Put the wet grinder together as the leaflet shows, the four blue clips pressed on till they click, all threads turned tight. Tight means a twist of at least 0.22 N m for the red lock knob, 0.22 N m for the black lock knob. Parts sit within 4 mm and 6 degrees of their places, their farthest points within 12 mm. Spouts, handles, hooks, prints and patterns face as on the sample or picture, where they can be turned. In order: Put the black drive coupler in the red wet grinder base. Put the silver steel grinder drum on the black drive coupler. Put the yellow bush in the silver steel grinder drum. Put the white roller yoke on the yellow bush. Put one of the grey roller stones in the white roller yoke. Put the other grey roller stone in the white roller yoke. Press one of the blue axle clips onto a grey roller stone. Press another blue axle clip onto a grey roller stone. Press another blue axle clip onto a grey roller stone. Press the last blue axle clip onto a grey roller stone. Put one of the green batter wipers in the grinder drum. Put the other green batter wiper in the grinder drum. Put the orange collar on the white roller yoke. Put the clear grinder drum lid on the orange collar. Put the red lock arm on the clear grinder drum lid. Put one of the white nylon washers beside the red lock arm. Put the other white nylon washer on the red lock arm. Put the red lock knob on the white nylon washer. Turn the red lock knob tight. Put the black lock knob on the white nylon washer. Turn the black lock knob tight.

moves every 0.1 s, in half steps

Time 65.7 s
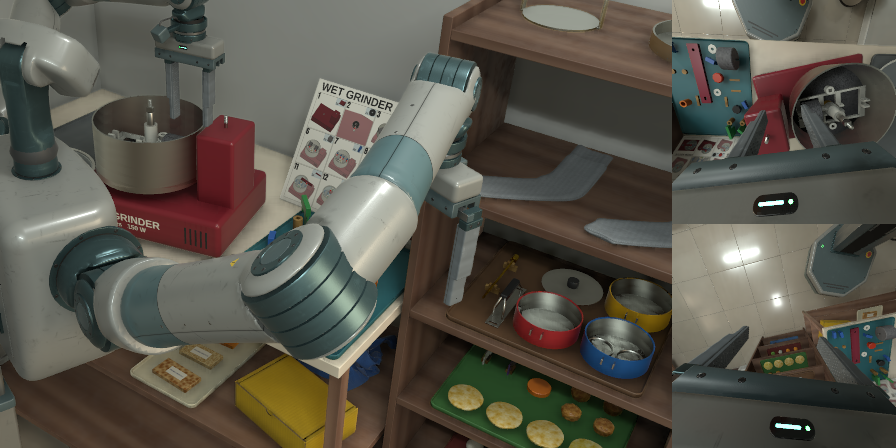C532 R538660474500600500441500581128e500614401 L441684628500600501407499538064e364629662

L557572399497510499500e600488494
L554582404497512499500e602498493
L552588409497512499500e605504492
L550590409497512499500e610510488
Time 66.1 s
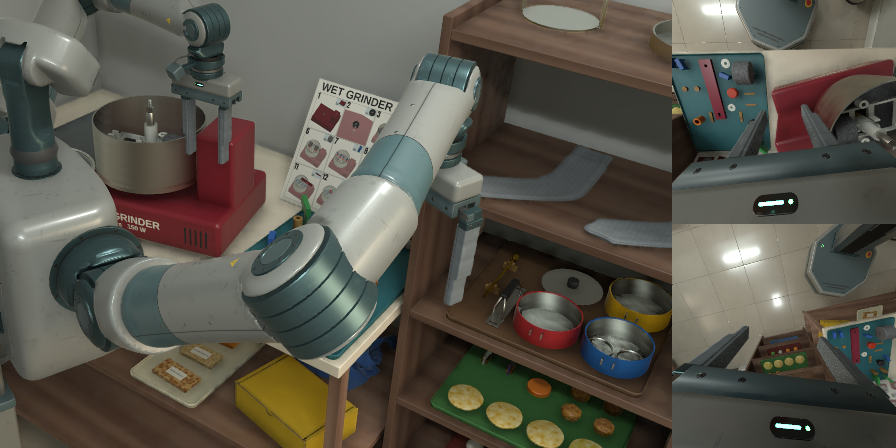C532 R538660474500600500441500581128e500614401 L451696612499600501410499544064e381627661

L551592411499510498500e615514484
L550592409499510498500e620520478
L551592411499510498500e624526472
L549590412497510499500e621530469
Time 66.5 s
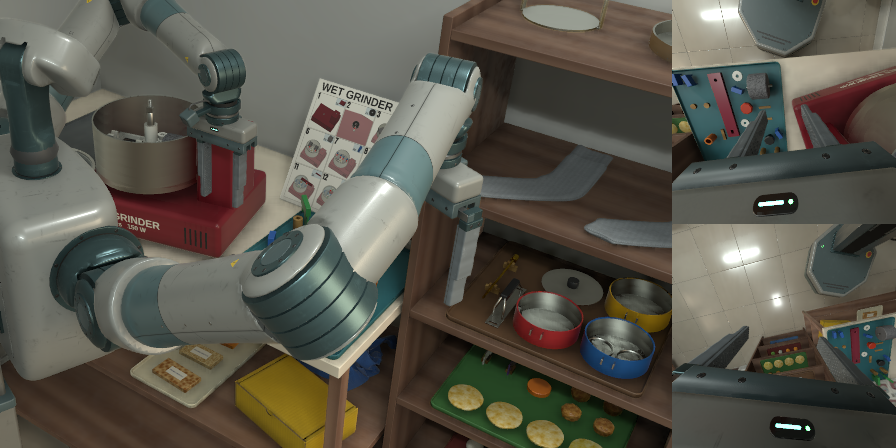C532 R538660474500600500441500581128e500614401 L460712597499600501413499549064e401630657

L545582420497510499500
L538572429499510498500
L529554445
L520538461499504498500
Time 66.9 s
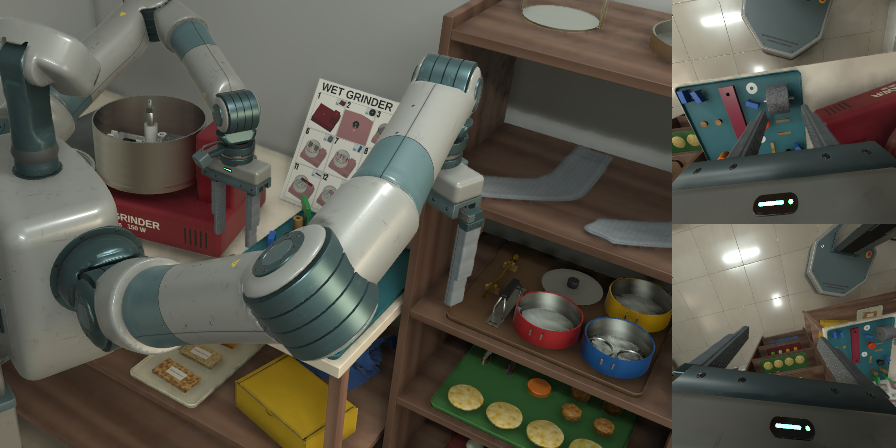C532 R538660474500600500441500581128e500614401 L466724586499600500415499553064e419634651

L510520480
hold
hold
hold
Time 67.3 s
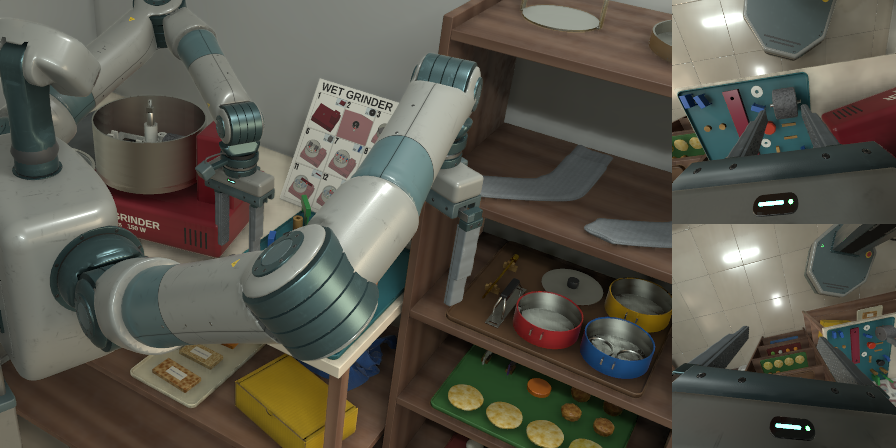C532 R538660474500600500441500581128e500614401 L468727582500600500416500554064e423636650

hold
hold
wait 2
L497500503
hold
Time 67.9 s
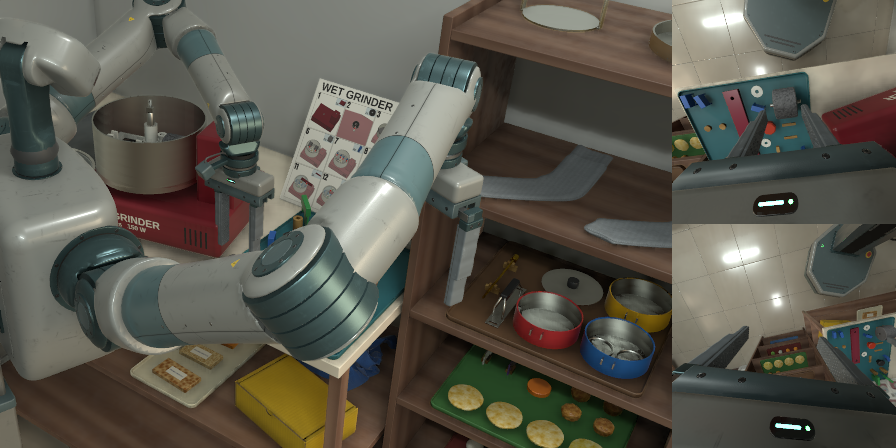C532 R538660474500600500441500581128e500614401 L468727583500600500416500554064e422636650

hold
hold
L494518502
L492538503
L492554501e513532506
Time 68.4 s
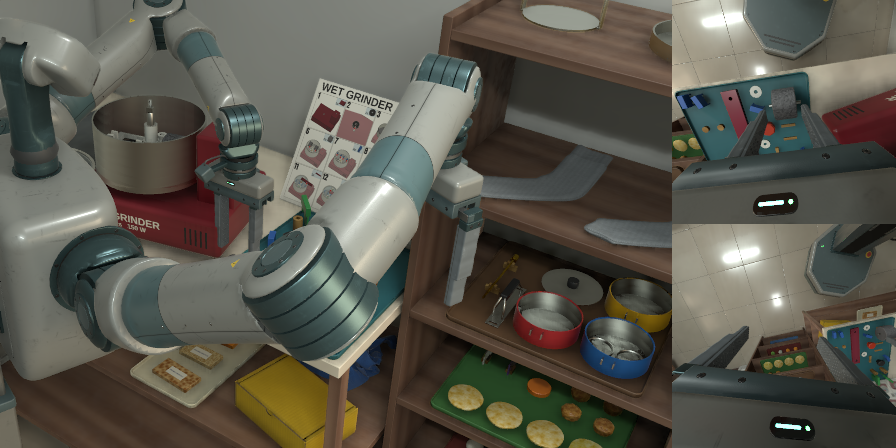C532 R538660474500600500441500581128e500614401 L468730583500600500416500554064e423638650

L494554502e514532503
L496544499e513524502
L496530499
hold
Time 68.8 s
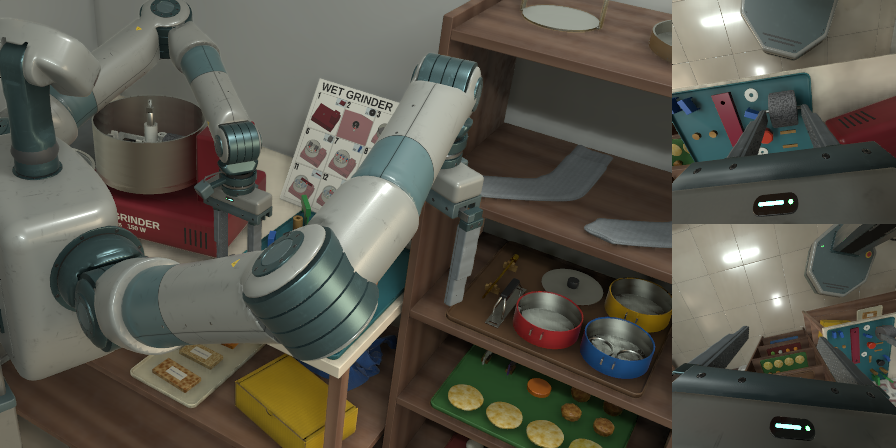C532 R538660474500600500441500581128e500614401 L468738583500600500416500554064e425642651

L498506501
hold
L498500501500500500470
hold
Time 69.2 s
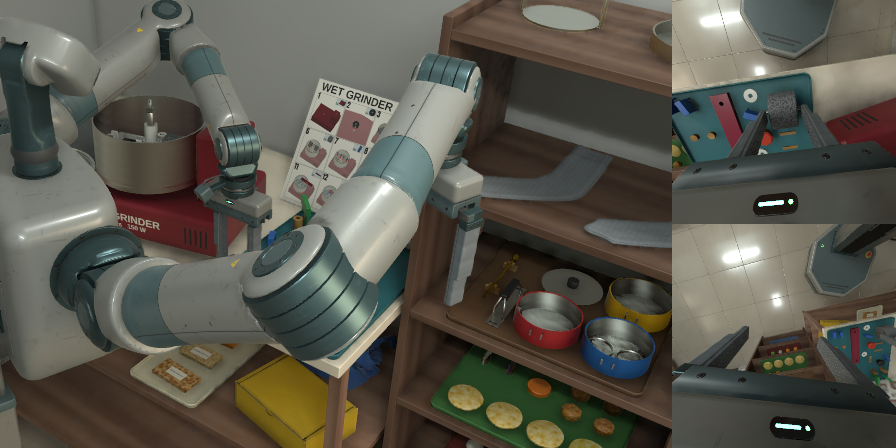C532 R538660474500600500441500581128e500614401 L468739583500600500416500554055e425643651

hold
hold
L496496501
L496486501
L496470501
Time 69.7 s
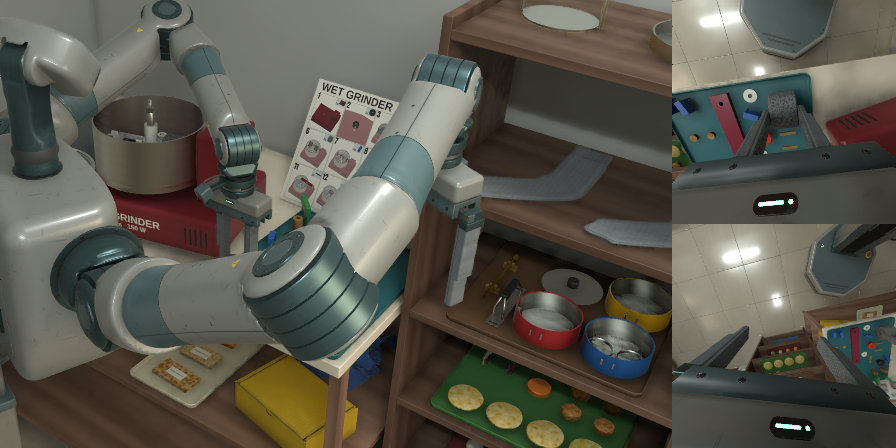C532 R538660474500600500441500581128e500614401 L467739583500600500416500554050e425643651

L498434501
L497406499
L499414498
L497446499
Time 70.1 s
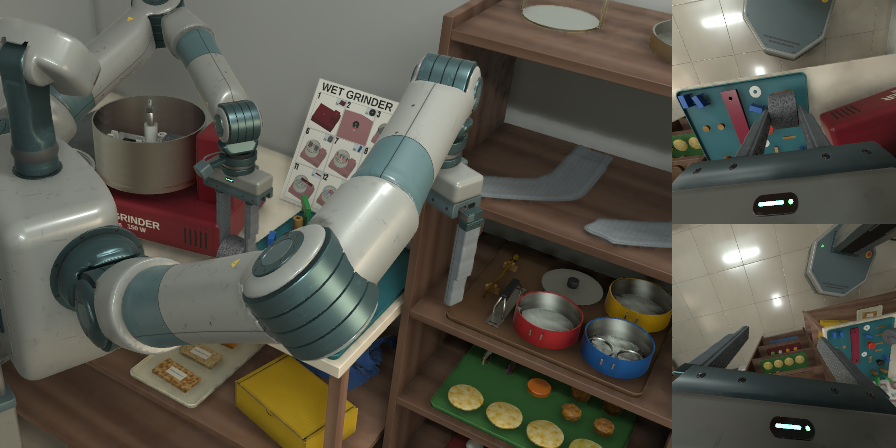C532 R538660474500600500441500581128e500614401 L468726583500600500416500554050e422636650

hold
hold
hold
hold
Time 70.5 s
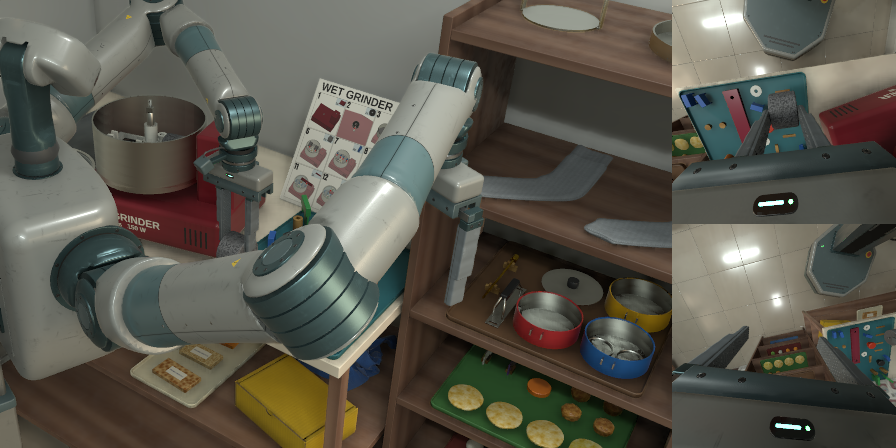C532 R538660474500600500441500581128e500614401 L468725583500600500416500554050e421635650

L472460512500496500500e465474509
L450424527500494500500e430456517
L431392538499494498500e394442526
L423384541499494498500e387448524
